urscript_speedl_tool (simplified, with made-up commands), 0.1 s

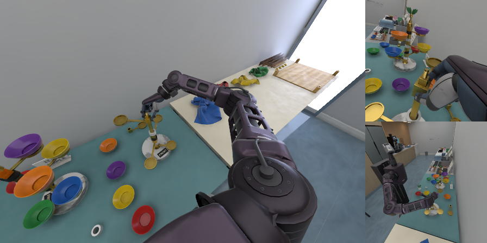R -149 395 359, -17 84 -51, -98 -21 -2, 9, tips 14 25 104, 13 55 105, 6 38 53, -9 36 47, -18 35 43. Base. Head -36 49. Camera 659, 0 76 65, 100 0 0

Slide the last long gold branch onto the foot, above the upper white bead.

speedl(in_tool([-0.069, -0.027, 0.127, 0.00, 0.00, 0.00]), a=5)
rq_move(255)
set_thumb([0.000, 0.000, 0.000])
set_index([0.000, 0.000, 0.000])
set_middle([0.000, 0.000, 0.000])
set_ring([0.000, 0.000, 0.000])
set_little([0.000, 0.000, 0.000])
set_base([0.000, 0.000, 0.00])
set_head([0.00, 0.00])
